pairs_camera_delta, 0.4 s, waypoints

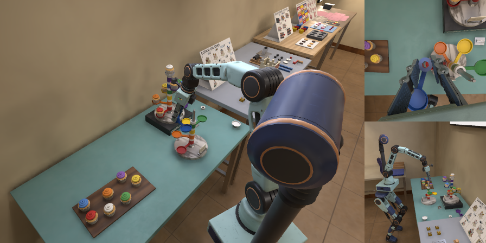R -29 -28 1142, -28 64 71, 48 -55 68, 28. Base. Camera 996, 4 -76 -64

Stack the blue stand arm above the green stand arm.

position x=+42 y=-48 z=-5 rotation rx=+2.3 ry=-23.1 rz=-13.2 grip=-28 | base forward=+0 left=+0 turn_left=+0.0
